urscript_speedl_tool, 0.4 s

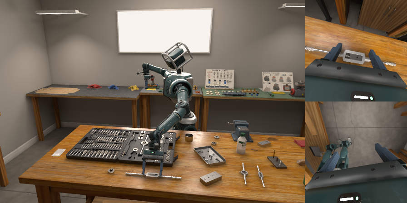R -70 516 2262, 0 100 -1, -7 1 100, 110. L -8 720 1025, -10 76 -64, -99 -1 15, 83. Base. Camera 756, 0 29 96, 100 1 0

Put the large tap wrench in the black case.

speedl(in_tool([0.000, 0.000, 0.000, 0.00, 0.00, 0.00]), a=5) # right
rq_move(0) # right
speedl(in_tool([-0.023, 0.000, 0.020, 0.00, 0.00, 0.00]), a=5) # left
rq_move(64) # left
set_base([0.000, 0.000, 0.000])
